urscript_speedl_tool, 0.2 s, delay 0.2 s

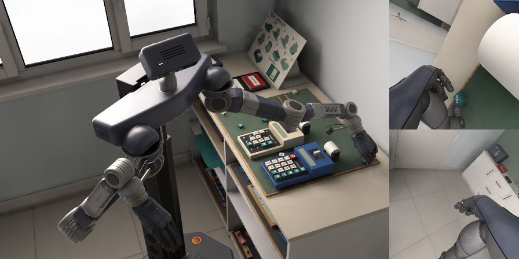R -172 1086 876, 0 100 0, 80 -1 -59, 96, tips 15 -12 123, 21 106 124, 4 106 125, -13 107 122, -28 104 102. L 642 1379 1464, 37 93 7, -18 0 98, 16, tips 17 -25 107, 17 -68 108, 7 -43 74, -10 -40 66, -22 -40 59. Base. Camera 1406, -4 62 78, 100 7 0

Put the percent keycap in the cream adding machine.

speedl(in_tool([0.000, 0.000, 0.000, 0.00, 0.00, 0.00]), a=5) # right
rq_move(0) # right
set_thumb([0.000, 0.000, 0.000]) # right
set_index([0.000, 0.000, 0.000]) # right
set_middle([0.000, 0.000, 0.000]) # right
set_ring([0.000, 0.000, 0.000]) # right
set_little([0.000, 0.000, 0.000]) # right
speedl(in_tool([0.001, -0.001, 0.005, 0.00, 0.00, 0.00]), a=5) # left
rq_move(236) # left
set_thumb([0.005, -0.006, 0.000]) # left
set_index([0.000, 0.018, 0.000]) # left
set_middle([0.000, 0.000, 0.000]) # left
set_ring([0.000, 0.000, 0.000]) # left
set_little([0.000, 0.000, 0.000]) # left
set_base([0.000, 0.000, 0.00])
